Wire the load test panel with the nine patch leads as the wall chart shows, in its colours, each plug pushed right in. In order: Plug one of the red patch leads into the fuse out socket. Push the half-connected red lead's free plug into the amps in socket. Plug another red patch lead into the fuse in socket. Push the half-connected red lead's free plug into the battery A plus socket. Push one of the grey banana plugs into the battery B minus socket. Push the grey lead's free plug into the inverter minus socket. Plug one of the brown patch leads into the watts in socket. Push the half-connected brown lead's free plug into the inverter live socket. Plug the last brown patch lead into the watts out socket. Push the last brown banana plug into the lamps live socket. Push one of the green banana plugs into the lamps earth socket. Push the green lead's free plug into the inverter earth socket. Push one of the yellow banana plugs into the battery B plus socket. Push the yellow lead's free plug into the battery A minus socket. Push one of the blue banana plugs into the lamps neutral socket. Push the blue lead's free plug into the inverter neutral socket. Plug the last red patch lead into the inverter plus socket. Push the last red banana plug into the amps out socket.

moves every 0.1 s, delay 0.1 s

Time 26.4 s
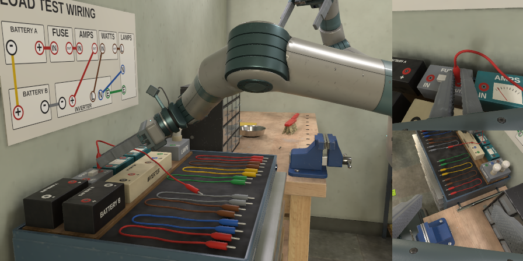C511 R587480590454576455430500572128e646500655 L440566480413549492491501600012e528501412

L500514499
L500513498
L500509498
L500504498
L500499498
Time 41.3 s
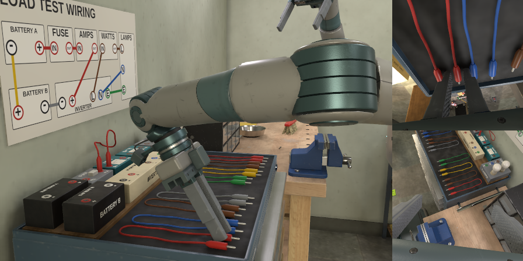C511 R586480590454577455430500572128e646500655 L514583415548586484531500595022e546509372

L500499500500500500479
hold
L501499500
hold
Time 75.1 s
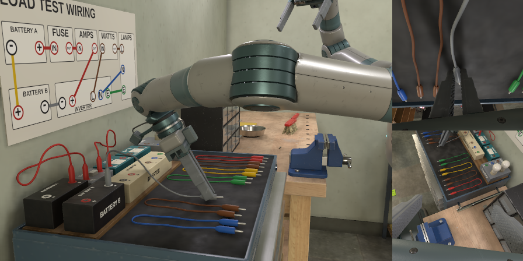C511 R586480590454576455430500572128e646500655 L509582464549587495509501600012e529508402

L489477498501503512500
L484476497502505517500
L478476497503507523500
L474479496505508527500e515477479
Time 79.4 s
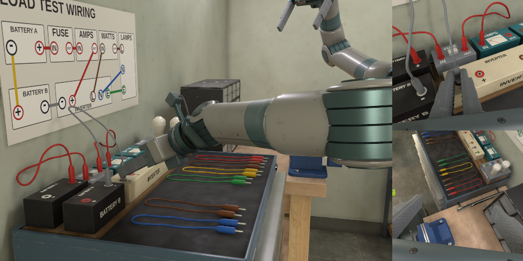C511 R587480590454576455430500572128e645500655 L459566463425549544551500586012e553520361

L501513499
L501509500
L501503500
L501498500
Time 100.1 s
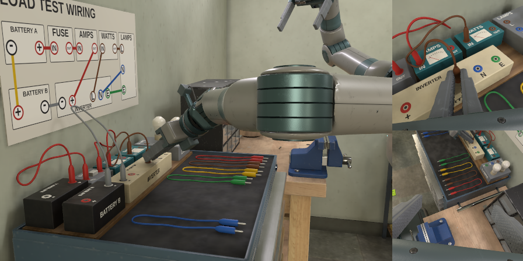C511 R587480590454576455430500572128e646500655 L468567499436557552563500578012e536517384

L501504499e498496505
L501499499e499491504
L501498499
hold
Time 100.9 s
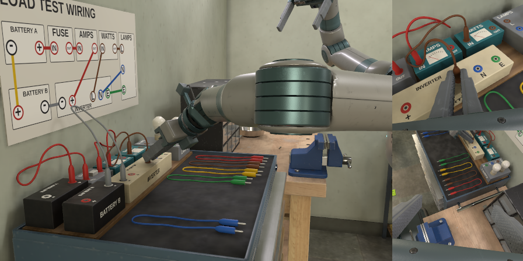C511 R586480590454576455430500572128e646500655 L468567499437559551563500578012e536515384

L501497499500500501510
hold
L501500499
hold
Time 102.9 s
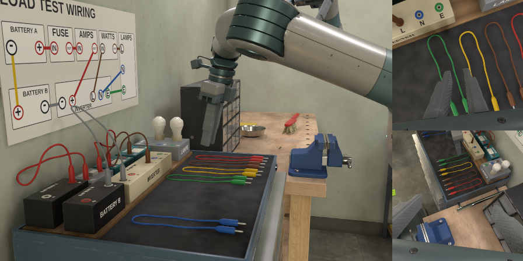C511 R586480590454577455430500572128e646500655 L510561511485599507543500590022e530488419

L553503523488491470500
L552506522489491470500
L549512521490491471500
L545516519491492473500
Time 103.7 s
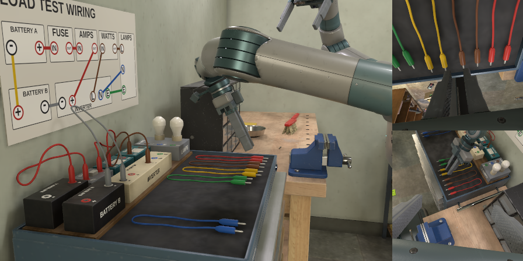C511 R586480590454576455430500572128e645500655 L541569525545588488525501597022e526500449

L509507503
hold
L502500499500500500500
hold
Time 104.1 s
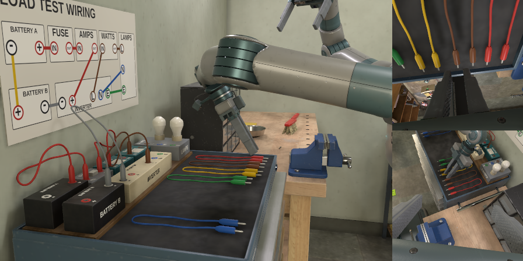C511 R586480590454576455430500572128e645500655 L544572526549586487524501597022e525504451

hold
L500504499
L500509499
L500517499500501501500
L500521499
L501522499
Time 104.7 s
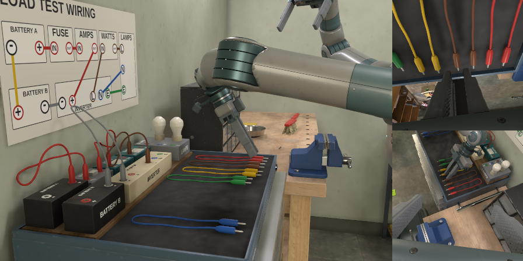C511 R586480590454576455430500572128e645500655 L543575527549586487524501597022e525505452

L501519499
L501514499
L501509499
hold
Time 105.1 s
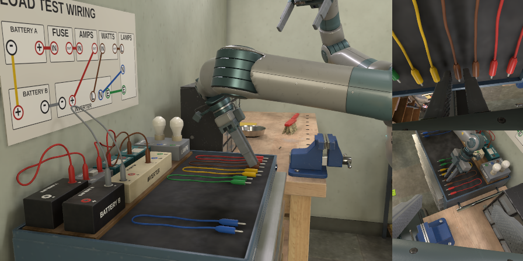C511 R586480590454576455430500572128e645500655 L543582527549586487525501597022e524509452

hold
hold
L500499498501500500479
hold
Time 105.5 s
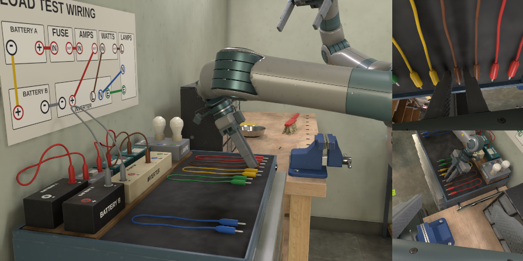C511 R586480590454576455430500572128e645500655 L543583527548586487525501597022e524510452

hold
hold
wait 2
L501496499
L500491499500501501500
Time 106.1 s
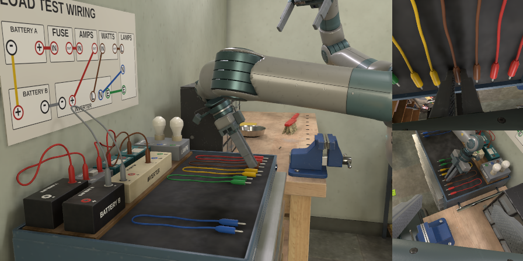C511 R586480590454576455430500572128e645500655 L543583526549586487525500597012e524510452

L496485500501501503500
L490480500501502507500
L480476501503503512500
L470473502505505517500
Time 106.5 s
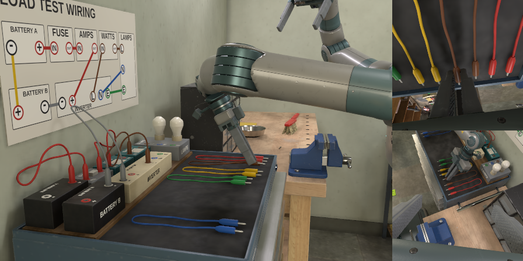C511 R586480590454576455430500572128e645500655 L542579527546588487526500597012e524507452

L459473504507507523500
L451475505509508527500e509464492
L446477507511508530500
L444477507512509531500
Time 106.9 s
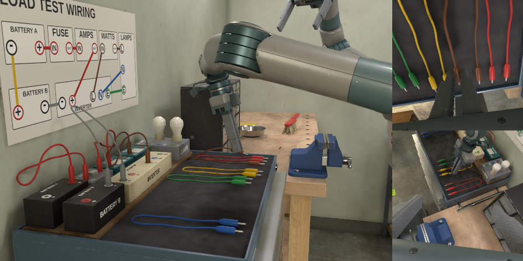C511 R586480590454576455430500572128e645500655 L529571528523597491532501595012e527496450

L443477508513509531500
L443477508514509530500
L443479509515509530500
L443482509516509530500
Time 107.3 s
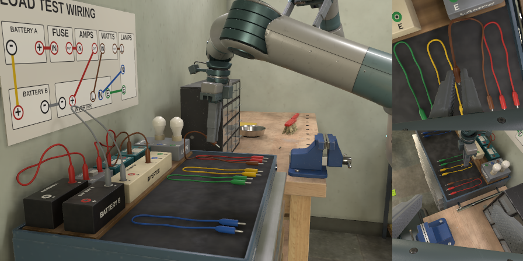C511 R586480590454576455430500572128e646500655 L510563531487599505542501591012e529487443

L442486510517509530500
L442489510518509529500e496511471
L442492511518509528500e494519471
L443494510519509527500e492528472
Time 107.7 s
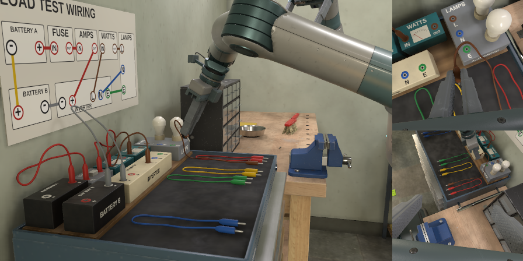C511 R586480590454576455430500572128e646500655 L490558535456586525551501586012e529487434

L445496510518509525500e490536475
L447498509516508522500e489542481
L454501509513506517500e490540488
L461505507510504513500e492536494
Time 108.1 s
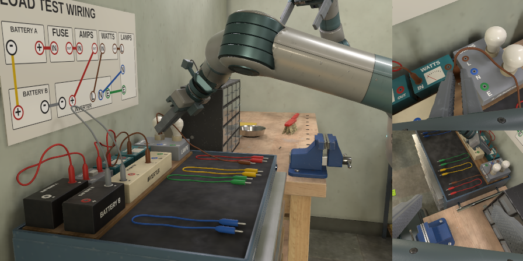C511 R586480590454576455430500572128e646500655 L470556539438563546560501580012e526497425

L472508506507502508500
L480510504
L489508502
L495505501
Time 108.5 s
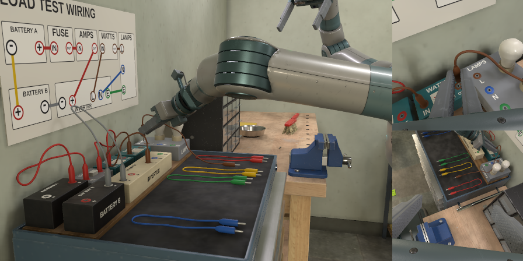C511 R586480590454576455430500572128e646500655 L459559541433551554563501578012e524507424

L499503500
hold
hold
hold
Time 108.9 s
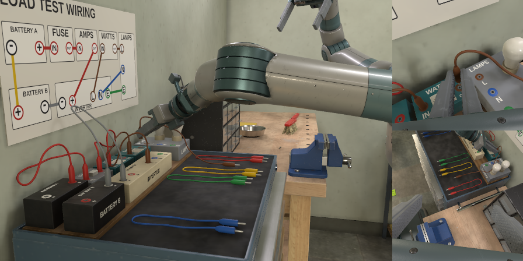C511 R586480590454576455430500572128e646500655 L457560542433551554562500578012e524508425

L500500498
L500502498
L500505498
L500508499
L500511499
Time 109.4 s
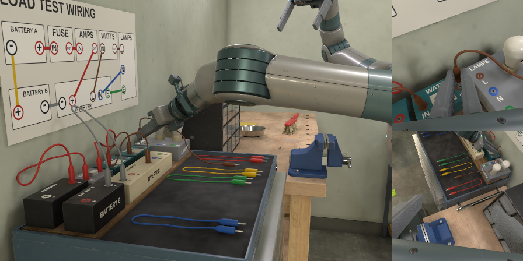C511 R586480590454576455430500572128e646500655 L457562542433551554562500578012e524509425

L501513499
L501514499
L501515499e498512503
L500515499e499509501
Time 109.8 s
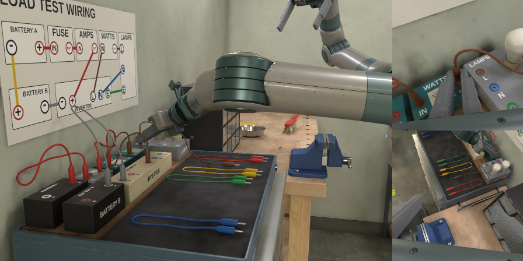C511 R587480590454576455430500572128e646500655 L457566542432550554562501578012e523512425

L500513499e499507502
L500513499e499505504
L500509499
L500503499
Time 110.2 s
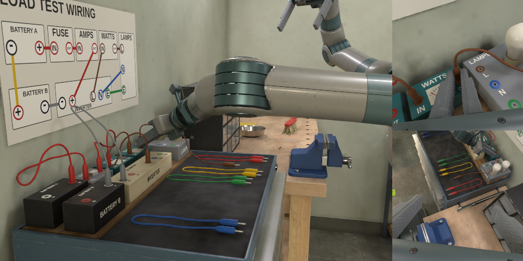C511 R587480590454576455430500572128e646500655 L457567542432549554562500578012e523515425

L500498499
L500497499
hold
hold
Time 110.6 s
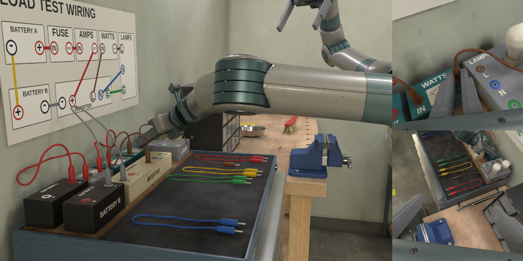C511 R586480590454576455430500572128e646500655 L457567542433551554563500578012e523514425

hold
hold
L501497499500500501514
L501497499501500501510
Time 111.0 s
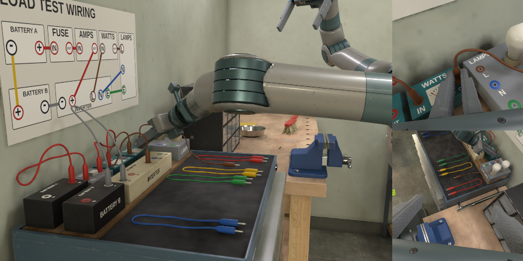C511 R586480590454576455430500572128e646500655 L457567542433551554562500578012e523513425

hold
hold
L501499498500500500500
L503496497
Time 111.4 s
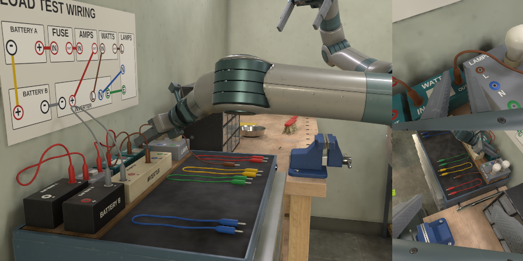C511 R586480590454576455430500572128e646500655 L457567542432550554563500578026e523514425

L505493495500500500506
L511488491499500499514
L516485488498499497500e504480493
L524482487495498494486e506469497
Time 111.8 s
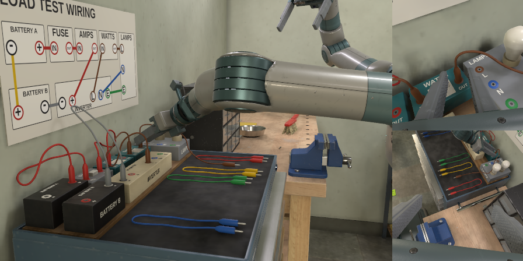C511 R586480590454576455430500572128e646500655 L459564540433551554562500578036e523512423

L530482487492497490485e508460503
L536486489488496485500e509455513
L540491491485494480500e510454522
L544496492483493476500e510458531
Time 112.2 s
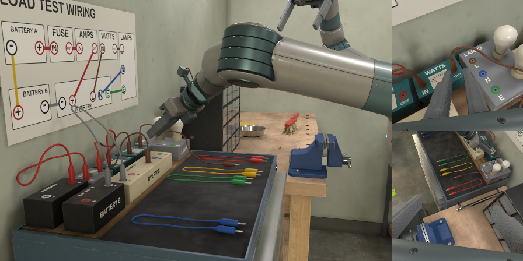C511 R586480590454576455430500572128e646500655 L469559536438564546560500580021e526500423

L547500494482492474500
L549502494482492472500
L549502495482492471500
L550502495483492471500
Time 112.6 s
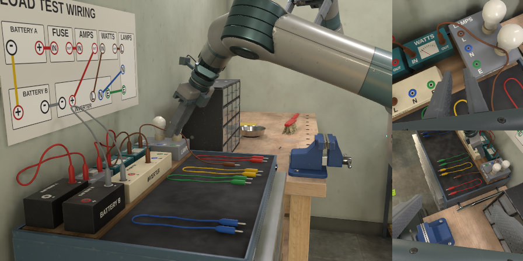C511 R586480590454576455430500572128e646500655 L484559535457587526552500586021e529488433

L551502495483492470500
L551502495484492470500
L551503496485492469500
L549507496486492469500
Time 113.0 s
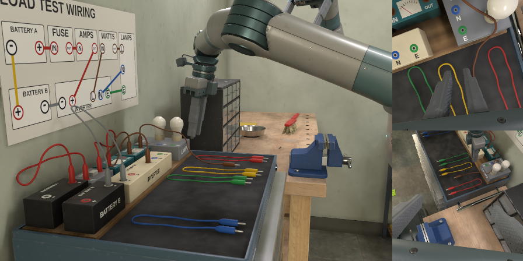C511 R586480590454576455430500572128e645500655 L501560533488599505543501590021e530486446

L546511496487492469500
L543516496488493471500
L539519497489493472500
L534520498491494476500
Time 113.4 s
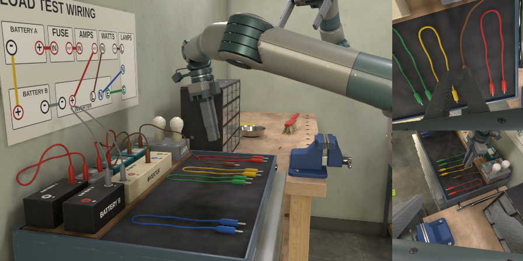C511 R586480590454576455430500572128e645500655 L516564533524597491535500594021e529493457

L528519498493495481500
L520515498495497487500
L514511498497498492500
L508506499
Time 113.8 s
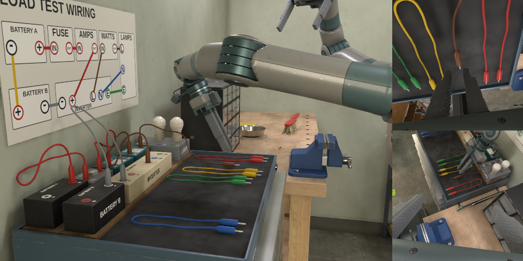C511 R586480590454576455430500572128e645500655 L525571532545588485530501595021e527503463

hold
L502500498
hold
hold
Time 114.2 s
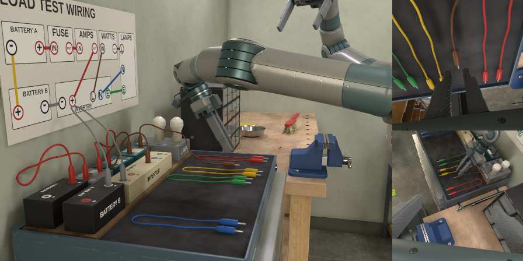C511 R586480590454576455430500572128e645500655 L526572532547587485529501596021e527505464

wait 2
L501503499
L501509499500499499500
L501517499
L500522499500498499500
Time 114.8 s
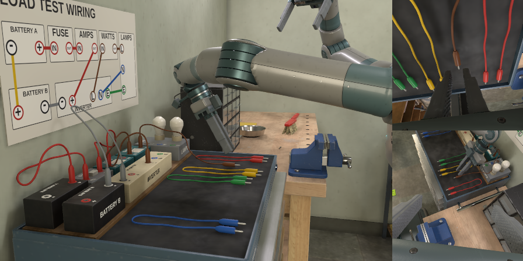C511 R586480590454576455430500572128e645500655 L526573532547587485529501596021e527506464

L501522499
L501519499
L501513499
L501508499
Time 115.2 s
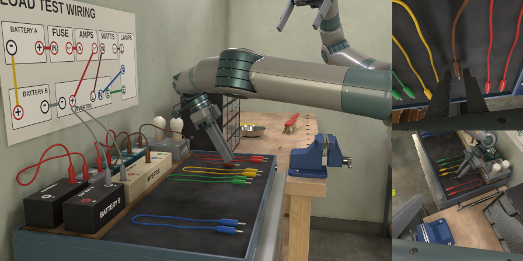C511 R586480590454576455430500572128e645500655 L526580533548586485528501596021e526511464

L501504499
hold
hold
L501499499500500500479
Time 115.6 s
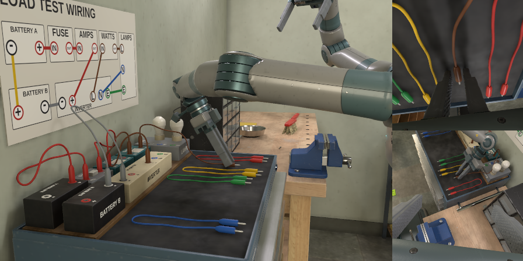C511 R586480590454576455430500572128e645500655 L526583533548587486528501596021e526512464

hold
hold
hold
hold
hold
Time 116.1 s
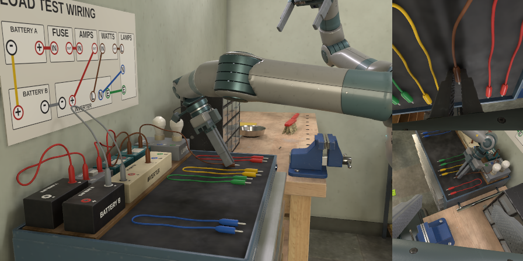C511 R586480590454576455430500572128e645500655 L526583533548586485528501596012e526512464

L501495498
L500490498
L497482499501501503500e503486502
L493476500502503506500e505478500
L488468502504505512500
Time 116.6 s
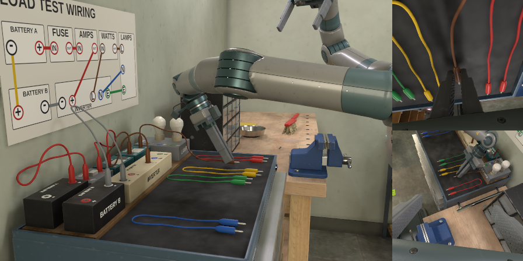C511 R586480590454576455430500572128e645500655 L525579533547587486528501596012e526510464

L482462504506506517500
L475458505508508522500
L470457507510509526500
L466456508512511529500
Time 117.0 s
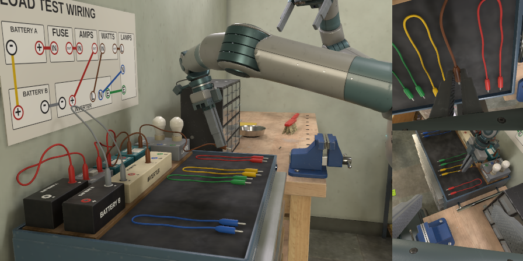C511 R586480590454576455430500572128e646500655 L518567534527596489535501594012e528498462

L464457509514511530500
L461460510515511529500
L459465512516511529500
L455472513517511528500
